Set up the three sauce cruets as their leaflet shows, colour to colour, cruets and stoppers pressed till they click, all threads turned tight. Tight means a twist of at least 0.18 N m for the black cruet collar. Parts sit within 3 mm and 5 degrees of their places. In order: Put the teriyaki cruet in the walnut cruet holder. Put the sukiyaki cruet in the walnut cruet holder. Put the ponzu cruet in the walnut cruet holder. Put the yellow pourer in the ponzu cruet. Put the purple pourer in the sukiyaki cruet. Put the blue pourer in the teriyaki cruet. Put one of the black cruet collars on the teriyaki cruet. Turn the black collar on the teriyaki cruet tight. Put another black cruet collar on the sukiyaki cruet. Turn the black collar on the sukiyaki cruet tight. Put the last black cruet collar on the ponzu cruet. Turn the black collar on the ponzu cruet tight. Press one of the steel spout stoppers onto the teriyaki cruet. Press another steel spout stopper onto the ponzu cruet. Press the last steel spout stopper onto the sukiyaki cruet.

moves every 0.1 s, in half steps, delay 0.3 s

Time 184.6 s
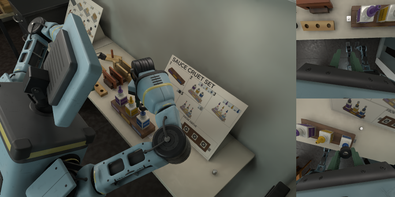C547 R496687406500600500594500466034e519642333 L433687437500600500542500409030e374641486

R500502500
hold
hold
hold
R500516500e500500500
R500530500
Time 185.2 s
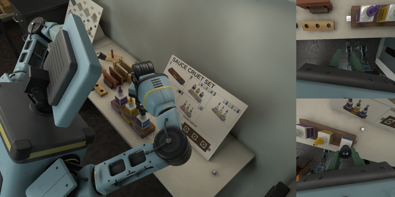C547 R496690406500600500594500465034e520643333 L433687437500600500542500409030e374642486

R502534499
R500530500
R500518500
R500508500
hold
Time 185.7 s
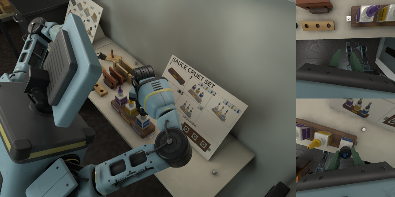C547 R496696406500600500594500465034e520645333 L433687437500600500542500409030e374641486

hold
R502502499500516500500
R502502499500536500500
R502502499498568501500e495486498
R501504497498594501500
R501504497498606501500e492478496
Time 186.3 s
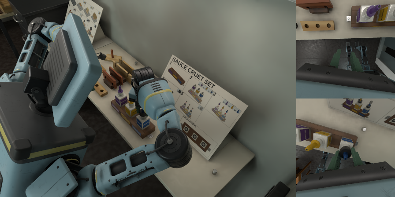C547 R496697406500600500592500461034e521646333 L433687437500600500542500409030e374642486

R501504497498610501500
R501504497498610501500
R501504497499610503500e489476498
R501504497499612503500
R499504498498612501500
